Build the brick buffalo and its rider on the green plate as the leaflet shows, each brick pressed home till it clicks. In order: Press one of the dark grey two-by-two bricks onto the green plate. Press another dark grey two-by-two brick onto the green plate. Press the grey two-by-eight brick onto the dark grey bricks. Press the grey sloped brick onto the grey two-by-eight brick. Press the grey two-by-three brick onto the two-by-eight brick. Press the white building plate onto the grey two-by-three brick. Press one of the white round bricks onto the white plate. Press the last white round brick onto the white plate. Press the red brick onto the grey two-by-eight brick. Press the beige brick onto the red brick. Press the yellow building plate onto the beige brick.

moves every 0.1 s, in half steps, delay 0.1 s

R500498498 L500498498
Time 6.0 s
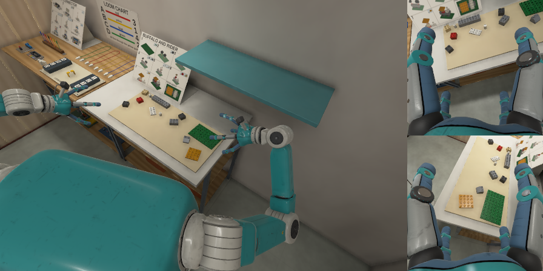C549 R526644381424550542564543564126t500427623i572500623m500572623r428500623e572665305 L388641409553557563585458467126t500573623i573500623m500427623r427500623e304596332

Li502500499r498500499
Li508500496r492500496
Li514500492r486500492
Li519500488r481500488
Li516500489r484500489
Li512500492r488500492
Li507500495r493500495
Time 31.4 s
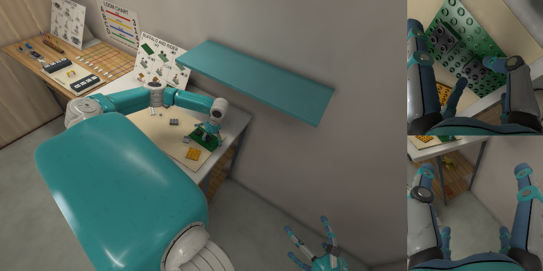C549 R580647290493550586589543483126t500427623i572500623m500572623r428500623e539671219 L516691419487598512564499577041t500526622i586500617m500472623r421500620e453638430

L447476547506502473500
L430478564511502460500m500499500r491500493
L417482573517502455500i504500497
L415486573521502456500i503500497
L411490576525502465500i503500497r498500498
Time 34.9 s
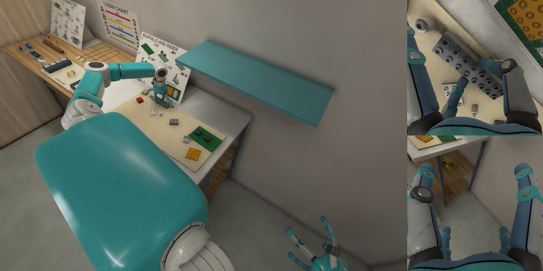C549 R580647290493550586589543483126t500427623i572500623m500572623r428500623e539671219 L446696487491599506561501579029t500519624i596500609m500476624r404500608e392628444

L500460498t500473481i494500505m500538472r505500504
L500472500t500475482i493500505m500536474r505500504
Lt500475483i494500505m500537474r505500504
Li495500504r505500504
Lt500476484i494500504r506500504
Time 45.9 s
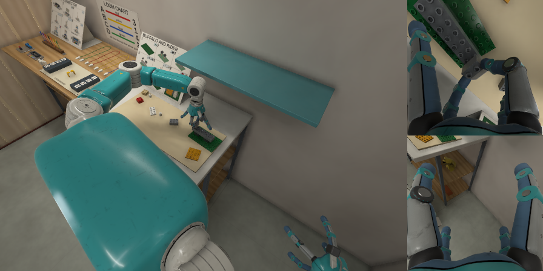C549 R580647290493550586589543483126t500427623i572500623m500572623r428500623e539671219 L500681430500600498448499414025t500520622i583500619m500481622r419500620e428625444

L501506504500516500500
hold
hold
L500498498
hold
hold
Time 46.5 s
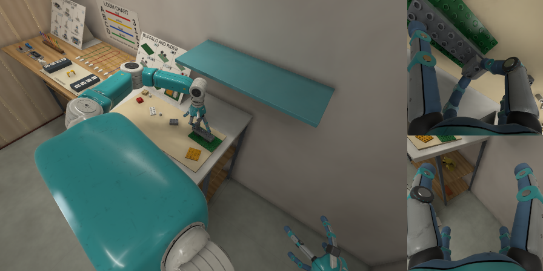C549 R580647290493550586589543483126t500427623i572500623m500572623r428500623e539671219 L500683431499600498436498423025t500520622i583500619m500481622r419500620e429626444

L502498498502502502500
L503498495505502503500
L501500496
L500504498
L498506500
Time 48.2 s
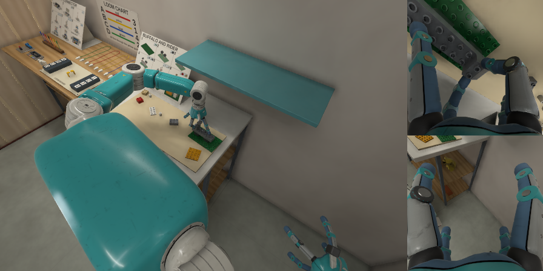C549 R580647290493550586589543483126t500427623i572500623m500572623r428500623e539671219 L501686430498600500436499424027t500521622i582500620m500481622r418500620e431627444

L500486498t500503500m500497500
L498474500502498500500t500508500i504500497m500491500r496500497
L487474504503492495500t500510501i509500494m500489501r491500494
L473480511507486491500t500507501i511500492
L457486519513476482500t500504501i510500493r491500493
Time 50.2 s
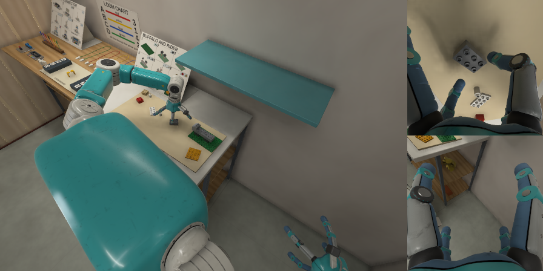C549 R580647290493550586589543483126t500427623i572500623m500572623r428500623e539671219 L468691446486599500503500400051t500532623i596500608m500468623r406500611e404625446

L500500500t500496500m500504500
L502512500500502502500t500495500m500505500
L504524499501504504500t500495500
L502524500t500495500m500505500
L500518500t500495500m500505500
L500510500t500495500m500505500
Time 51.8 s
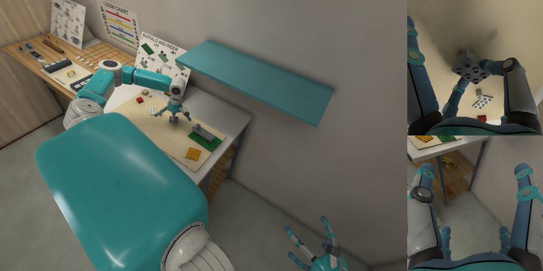C549 R580647290493550586589543483126t500427623i572500623m500572623r428500623e539671219 L469691446485599500501500400025t500518622i591500613m500479622r410500614e405626446

L498488498i494500504r504500503
hold
Li495500503r504500502
L502496500i494500503r502500501
L504484497
L509470492502504498500i494500503r503500501
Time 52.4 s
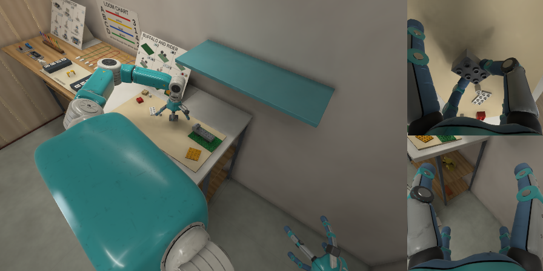C549 R580647290493550586589543483126t500427623i572500623m500572623r428500623e539671219 L469689446485599500501500400025t500518622i583500618m500479622r417500619e405625447

L527456479508514488500i494500503m500537472
L547448466515522479500
L562452457520526472500t500476484r505500502
L569462452521530468500
L580472446518536473500
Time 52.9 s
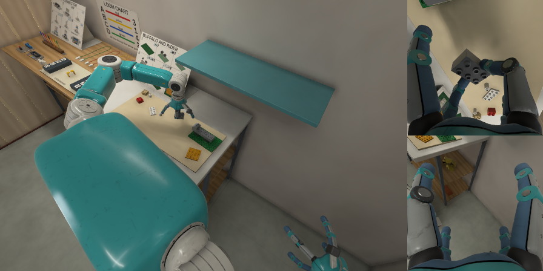C549 R580647290493550586589543483126t500427623i572500623m500572623r428500623e539671219 L478679440499599511488511401025t500518622i576500622m500479622r421500620e408621447

L589478440513538482500
L599486437504540497500
L601494436497540517500
L596506441493536532500
L586516447492530538500
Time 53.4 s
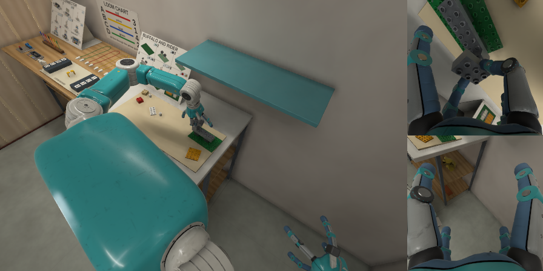C549 R580647290493550586589543482126t500427623i572500623m500572623r428500623e539671219 L503674425513598515455519413025t500518622i575500622m500479622r424500621e430622444

L566528459493524532500
L546534470495518521500
L524532484498510511500
L509522492
L500512498
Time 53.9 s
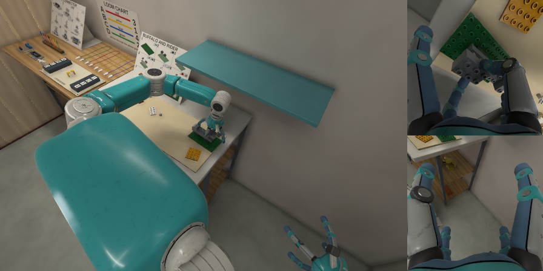C549 R580647290493550586589543482126t500427623i572500623m500572623r428500623e539671219 L519682415491599510436501423025t500518622i575500622m500480622r424500621e455625432

hold
hold
L500496500
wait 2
L500498500
L500500500
L500502500
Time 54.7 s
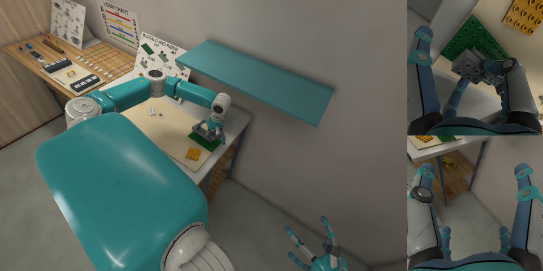C549 R580647290493550586589543483126t500427623i572500623m500572623r428500623e539671219 L519684415491599510436502423025t500518622i575500622m500480622r424500621e455625432

L500504500
L498506500
L498508500
L498514500
L498520500500500502500
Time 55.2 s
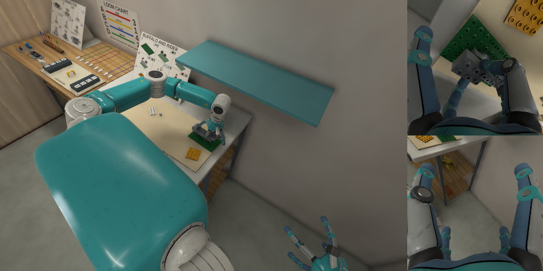C549 R580647290493550586589543483126t500427623i572500623m500572623r428500623e539671219 L519685415491599510436502423025t500518622i575500622m500480622r424500621e455626432

L498522500
L498522500t500475484m500536474r501500501
hold
hold
L498510500500500500500
L500500500
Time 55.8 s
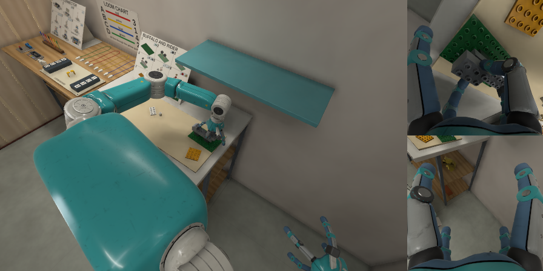C549 R580647290493550587589543483126t500427623i572500623m500572623r428500623e539671219 L520685415491599510436502423025t500518621i575500622m500480621r424500622e456626432

L500496500
L500490500
hold
hold
hold
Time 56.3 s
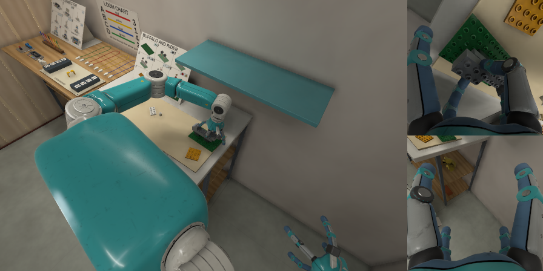C549 R580647290493550586589543483126t500427623i572500623m500572623r428500623e539671219 L520685415491599510436502423025t500518621i575500622m500480622r425500622e456626432

L500492498
L498488498
L498488500497500496500
L498492500495500495500
hold
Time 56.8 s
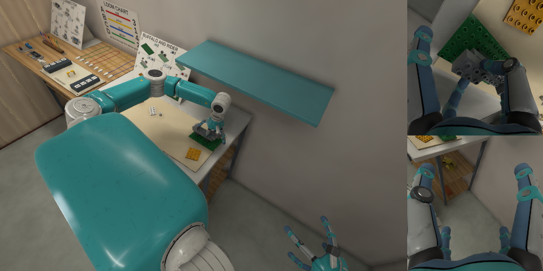C549 R580647290493550586589543483126t500427623i572500623m500572623r428500623e539671219 L520683415492599510436502423025t500518621i575500622m500480622r425500622e455625432

hold
L500498500
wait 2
L500496498
L500492498
L500488498
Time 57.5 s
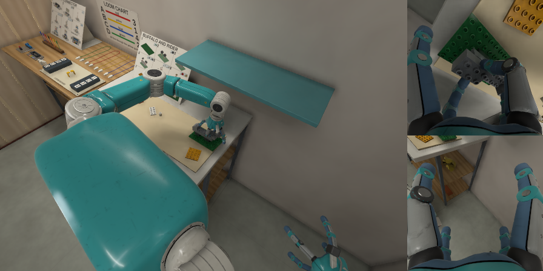C549 R580647290493550586589543483126t500427623i572500623m500572623r428500623e539671219 L520683415493599508436502423025t500518621i575500622m500480622r425500622e454625433

L498488500498500498500
L498492500497498496500
hold
L500496498500500498500
hold
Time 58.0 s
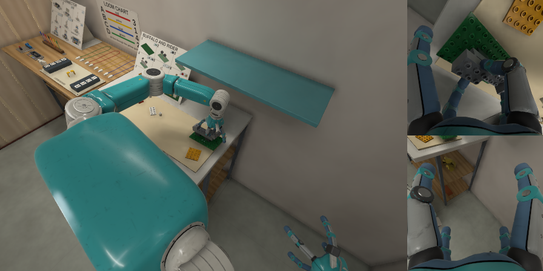C549 R580647290493550586589543483126t500427623i572500623m500572623r428500623e539671219 L520682415495600507437502423025t500518621i575500622m500480622r425500622e453625434

hold
L498504500
L498510500
L500512498
L500510498
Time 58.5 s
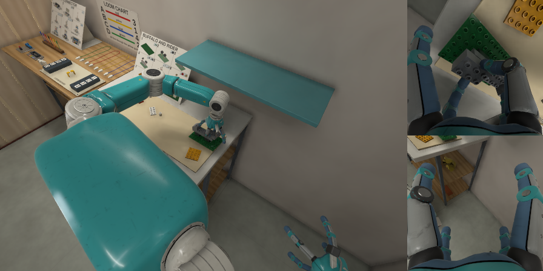C549 R580647290493550586589543483126t500427623i572500623m500572623r428500623e539671219 L520683415495600507437502423025t500518621i575500622m500480622r425500622e453625434

L498508498
L498504500
L500502500
hold
hold
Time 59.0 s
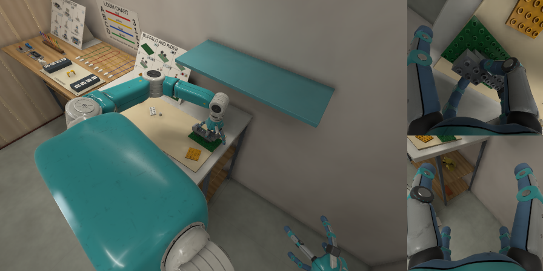C549 R580647290493550586589543483126t500427623i572500623m500572623r428500623e539671219 L520685415495600507436502423025t500518621i575500622m500480622r425500622e453627433

hold
L498510500497500496500
L498522500495500495500
L498522500
L500518500
L500518500
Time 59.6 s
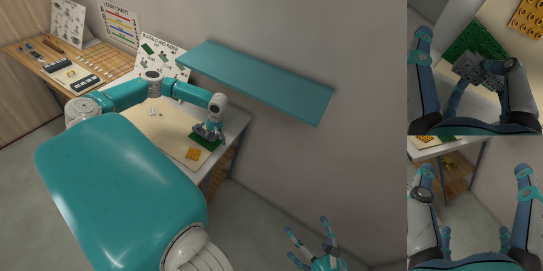C549 R580647290493550587589543483126t500427623i572500623m500572623r428500623e539671219 L520686415497600505437502423025t500518621i575500622m500480621r425500622e452628434

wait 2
L500508500t500486493m500520490
L500498498500500500500t500499500m500501500
L500498498t500501500m500499500
L500496498t500503500m500498500
L498482500m500498500
L496466501
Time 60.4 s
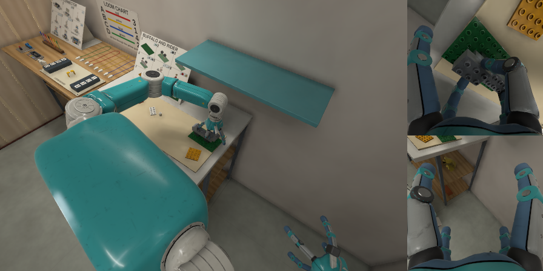C549 R580647290493550586589543483126t500427623i572500623m500572623r428500623e539671219 L520686415497600505437502423030t500520622i575500622m500477622r425500622e452627434

L483460509501496494500
L469466519504490487500t500502500i509500495m500499500r491500495
L443476534508482476500t500504501i512500494m500498501r488500494
L422484545513476467500i512500493r488500493
L411492551514472463500t500503501i511500493m500498501r489500493
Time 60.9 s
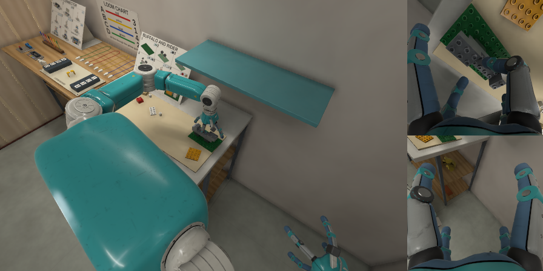C549 R580647290493550586589543483126t500427623i572500623m500572623r428500623e539671219 L513678419507599508443511419034t500523622i581500619m500476622r419500619e441624440

L408498554514472463500t500502501r491500493
L402504557515470467500i506500495r491500493
L396510560516468473500i503500497m500499500r494500495
L395514562511466484500i503500497r497500497
L397516564503466493500r498500498
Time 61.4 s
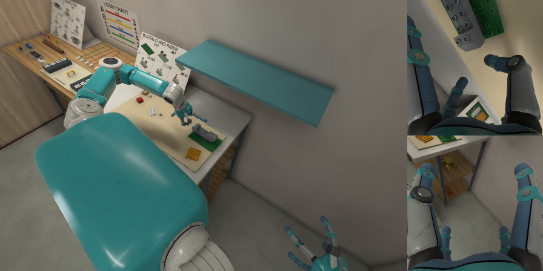C549 R580647290493550586589543483126t500427623i572500623m500572623r428500623e539671219 L491678433531592525471534411039t500526623i591500613m500474623r406500611e404623447

L397516566494466503500i504500497
L398518568486466511500r497500497
L400520567476466514500
L401520565470468515500i503500497
L405520564465468512500i503500497
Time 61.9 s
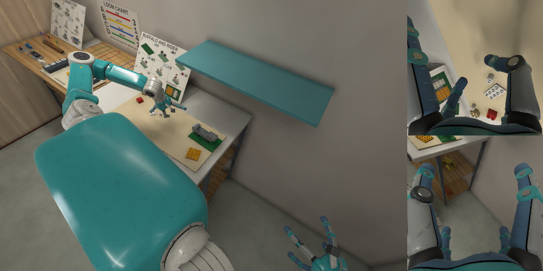C549 R580647290493550586589543483126t500427623i572500623m500572623r428500623e539671219 L460684453520594529503528404040t500527623i593500611m500474623r406500611e379615441

L409522562463470508500i503500497
L424522553468476505500i502500498
L441520538478482502500
L467512520490490500500
L489502506498496500500i502500498
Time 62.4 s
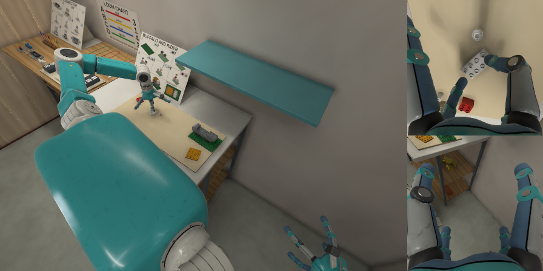C549 R580647290493550586589543483126t500427623i572500623m500572623r428500623e539671219 L438691467509600503526501403040t500527623i592500612m500474623r406500611e371611437

Li502500498
Li502500498
hold
hold
L502504500500502502500t500495500i506500495m500505500r498500498
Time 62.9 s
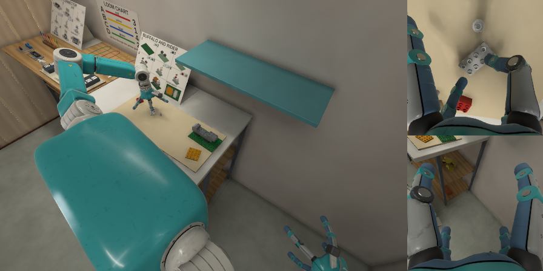C549 R580647290493550586589543483126t500427623i572500623m500572623r428500623e539671219 L437691468508600503528500404040t500527623i590500614m500474623r406500611e371611437

L504508499499502504500
L502508500t500495500m500505500
L500504500t500495500m500505500
L500504498t500495500m500505500
L500506498t500493497i499500500m500510496r498500498
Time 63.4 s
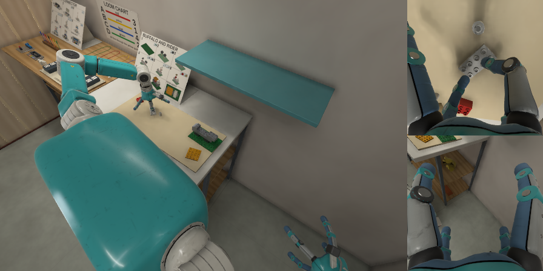C549 R580647290493550586589543483126t500427623i572500623m500572623r428500623e539671219 L437693468507600502527500404028t500520623i596500609m500479623r407500611e372613438

L498506500t500498500i500500499m500503500r497500497
L498504500t500493497i499500500m500510496r498500498
L500504500t500502501i502500499m500497501r497500497
L500504498t500502501i501500500m500498501r498500498
L500510500r498500498
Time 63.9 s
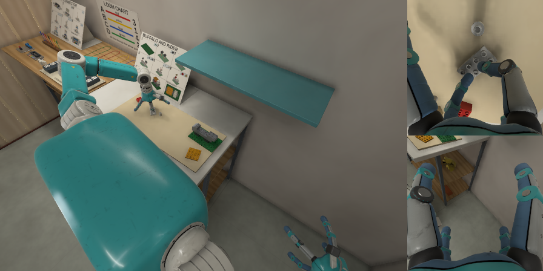C549 R580647290493550586589543483126t500427623i572500623m500572623r428500623e539671219 L437695468507600502527500404015t500515622i596500608m500487621r408500612e373614438

L500514500r498500498
L500510500m500499501r496500496
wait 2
Lt500496500m500503500
Lm500504500
Lt500495500
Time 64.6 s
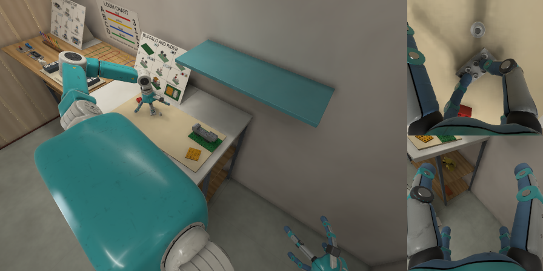C549 R580647290493550586589543483126t500427623i572500623m500572623r428500623e539671219 L437697468507600502527500404020t500517623i596500609m500484623r408500612e373615438

Lt500496500m500504500
Lt500496498m500506497r496500497
Lt500491495i497500502m500513493r499500499
Lt500488493i494500505m500518489r502500502
Lt500490495m500516492r506500504
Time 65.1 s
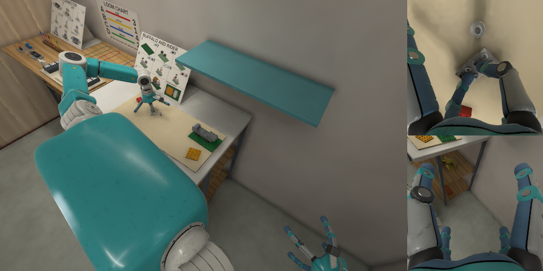C549 R580647290493550586589543483126t500427623i572500623m500572623r428500623e539671219 L437697468506600502527500404009t500511622i594500610m500489622r407500611e373615438

L500496498t500492496i495500504m500513493r505500504
L500486498t500493497i495500504m500512494r505500504
L500474500t500492496i494500504m500512493r506500504
L500462500i494500504m500513493
L500460500t500491495i496500503r503500502
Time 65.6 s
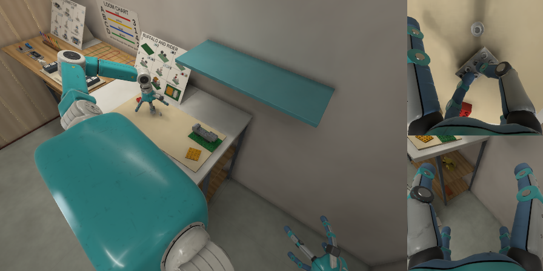C549 R580647290493550586589543483126t500427623i572500623m500572623r428500623e539671219 L437694468507600502527500404008t500511622i586500616m500489622r414500617e373614438

L500472500i496500502r503500502
Lm500514492r503500502
Li499500501r502500501
Lt500490495i497500501
Lt500490494m500515491
L500494498i499500500r501500501
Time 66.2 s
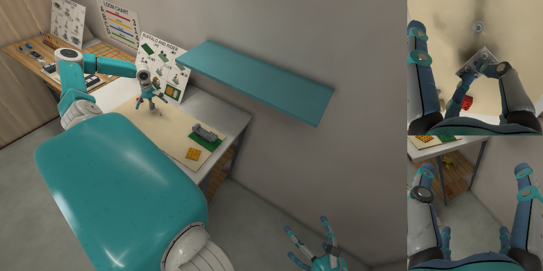C549 R580647290493550586589543483126t500427623i572500623m500572623r428500623e539671219 L437690468507600502527500404008t500511622i582500619m500490622r419500620e372612437

L505488495502502500500t500489494i497500501m500516491r502500501
L527476481510510498500i496500502m500516490r502500501
L551468465518518497500m500517490r499500499
L573468449527524493500r500500499
L585472441533528490500r501500500e531504515
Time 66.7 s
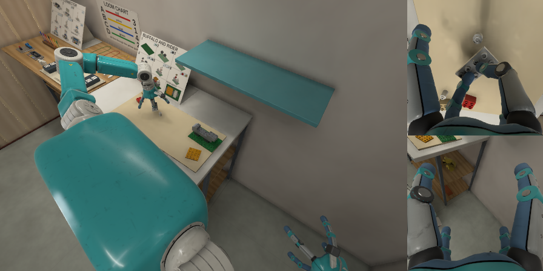C549 R580647290493550586589543483126t500427623i572500623m500572623r428500623e539671219 L443686464508599508520507402008t500510623i577500621m500489623r420500620e373611438

L593476436534530486500e540516520
L595478436534530484500m500516491r504500502
L596480433526532486500
L601480435518534489500
L603484434507534495500
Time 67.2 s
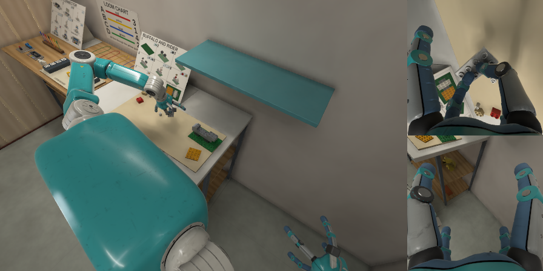C549 R580647290493550586589543483126t500427623i572500623m500572623r428500623e539671219 L468679448526591532496534406008t500510623i575500622m500490623r423500621e384617443

L603486434498534502500t500490495m500514492
L603486436490534512500t500491495r501500500
L599488439483534519500m500513492
L594490444478532526500m500513493
L588494447476530528500t500492496m500512494
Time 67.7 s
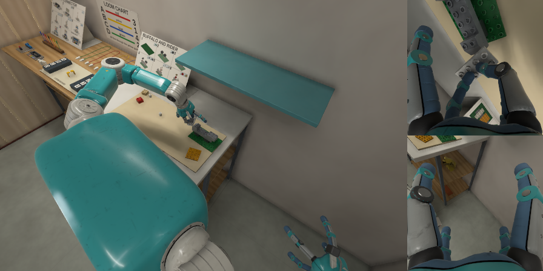C549 R580647290493550586589543482126t500427623i572500623m500572623r428500623e539671219 L496676431529594520465530411008t500510623i575500622m500490623r425500622e413623447

L586500447479530530500
L583504450481528530500m500511494
L560508461485520521500t500493496
L535510478493512509500t500493497m500510495
L513508492498506502500t500494497i501500499m500509495r499500500
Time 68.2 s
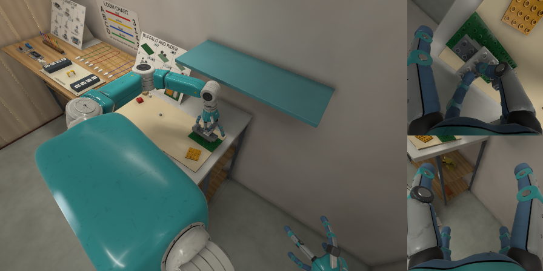C549 R580647290493550586589543482126t500427623i572500623m500572623r428500623e539671219 L518677417506600497439501421007t500510623i575500622m500490623r425500622e444624439

L504504497i502500499m500508496r498500499
Lt500495497i504500498m500507496r496500499
Lt500496498i505500498m500506497r495500498
Li506500497r495500497
Li505500497r496500497
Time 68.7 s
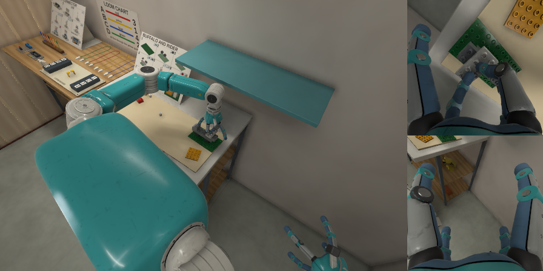C549 R580647290493550586589543483126t500427623i572500623m500572623r428500623e539671219 L519679416504600496437499423008t500510623i578500621m500490623r421500621e447625437

Li504500498r496500497
L498498500i503500498
L498498500502500500500
L498502500
L498504498i502500499m500505497r498500499
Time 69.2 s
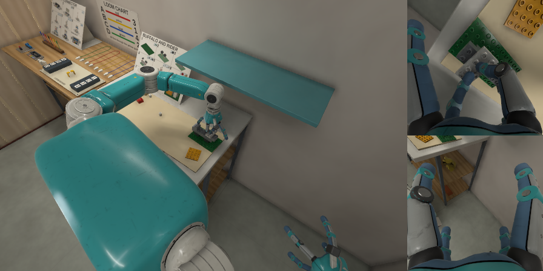C549 R580647290493550586589543483126t500427623i572500623m500572623r428500623e539671219 L519679416505600496437500423008t500510623i584500618m500490623r416500617e447625437

L498506498
L500506498
L500508500
L500512500t500495497i499500501m500508496r501500501
L500518500t500494497i498500501m500510496r504500502
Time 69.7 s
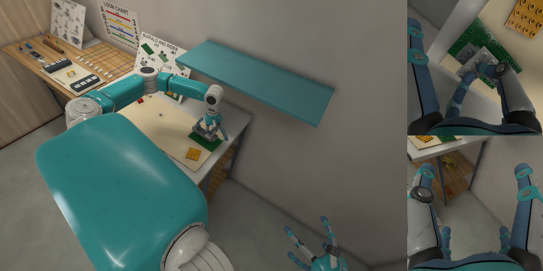C549 R580647290493550586589543483126t500427623i572500623m500572623r428500623e539671219 L519680416505600496437500423008t500510623i586500616m500489623r415500616e447626437

L500520500t500492496i497500502m500511494r505500503
Lt500491496m500513493r506500503
Lt500490495i496500502m500514492r505500503
L500516500500500502500r505500503
Lr504500502
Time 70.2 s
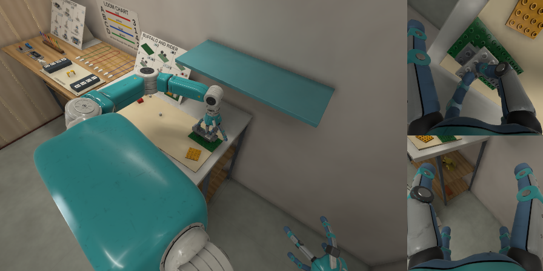C549 R580647290493550586589543483126t500427623i572500623m500572623r428500623e539671219 L519681416505600497437501423008t500510623i583500618m500490623r420500619e447626437

Li498500501
L500508500500500500500t500494497i503500498m500509495r496500498
L498500500t500501499i510500493m500500498r487500492
L500496500t500506500i514500491m500494500r485500491
L500494500t500507501m500493501
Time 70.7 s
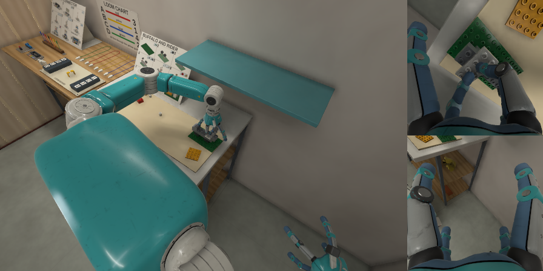C549 R580647290493550586589543483126t500427623i572500623m500572623r428500623e539671219 L519681416505600497437500423008t500511622i583500618m500489622r420500620e447626437

L498482498t500507501i508500494m500493501r491500494
L494470501500500498500i504500496m500496501r493500495
L487470506501496496500t500501500i502500498
L472478515507492491500i503500497
L448486531513484480500t500499500i502500498r499500499
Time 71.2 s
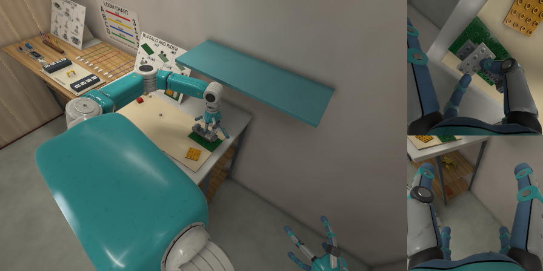C549 R580647290493550586589543483126t500427623i572500623m500572623r428500623e539671219 L518677417506600497437501422022t500518623i594500611m500483623r405500609e445624439

L426492545519478468500
L413500549523476466500
L409504550525474467500i502500498
L404508555522472474500
L397512562517470481500i502500498r498500498
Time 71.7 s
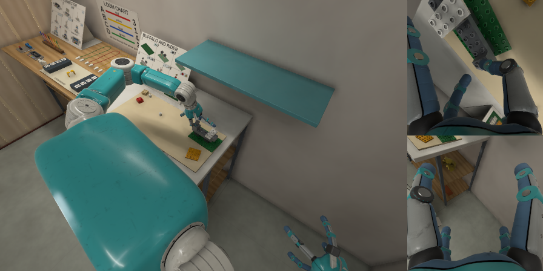C549 R580647290493550586589543483126t500427623i572500623m500572623r428500623e539671219 L500676428530594518458530414021t500517623i593500612m500483623r405500610e417623447

L393516564507468493500
L395518566495468505500i502500498
L399522565480470513500i502500498
L400524567468472517500i502500498
L403526565460474515500
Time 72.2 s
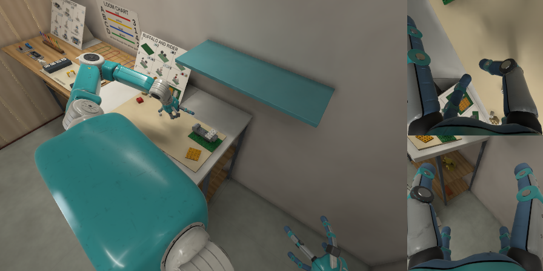C549 R580647290493550586589543483126t500427623i572500623m500572623r428500623e539671219 L472681446526592528485532407021t500517623i591500613m500483623r405500610e387618444

L411530562459476511500
L429532548469482507500i504500497
L449530535478486504500
L472520517
L491510506i503500497
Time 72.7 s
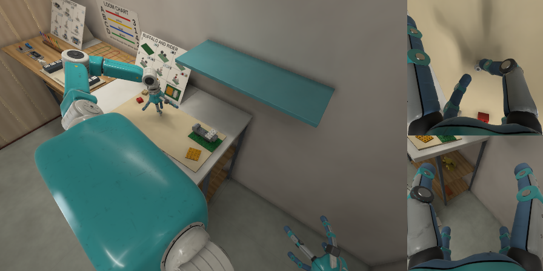C549 R580647290493550586589543483126t500427623i572500623m500572623r428500623e539671219 L450690460514599502502501400021t500517623i592500613m500483623r405500610e376614440

L498504500500500500500i503500497
Li503500497
Li502500498
L500496498
L500498498t500502500m500498500
L500510500500500502500i502500498
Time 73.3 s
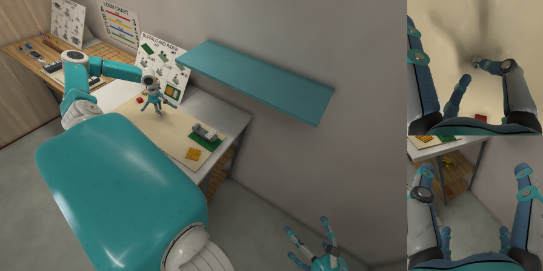C549 R580647290493550586589543483126t500427623i572500623m500572623r428500623e539671219 L449691460514599500503500400021t500517623i592500612m500483623r405500610e376615440

L500522500t500502500i502500498
L500524498500500502500i502500498
L500520498
L500510500
Li504500497
